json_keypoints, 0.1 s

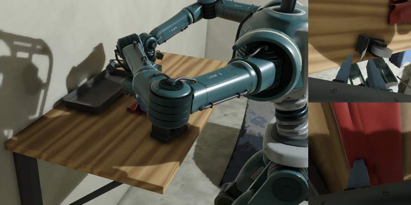R 506 -114 29, 0 0 -100, -100 1 0, 0. L 365 203 160, -10 -36 -93, -25 -89 37, 32. Base. Camera -41 1168 683, 33 -83 -45, -92 -38 2
{"right": {"points": [506.7, -114.8, 148.5, 516.3, -114.4, 28.5, 496.3, -114.2, 28.6]}, "left": {"points": [377.2, 246.6, 271.3, 358.4, 180.3, 169.7, 371.3, 226.5, 150.4]}, "base": [0.0, 0.0, 0.000]}

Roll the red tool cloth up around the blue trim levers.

{"right": {"points": [494.3, -116.1, 144.6, 503.2, -115.9, 24.5, 483.2, -115.7, 24.7]}, "left": {"points": [377.9, 246.3, 271.2, 359.0, 180.0, 169.6, 371.8, 226.3, 150.3]}, "base": [-0.1, 0.2, 0.000]}
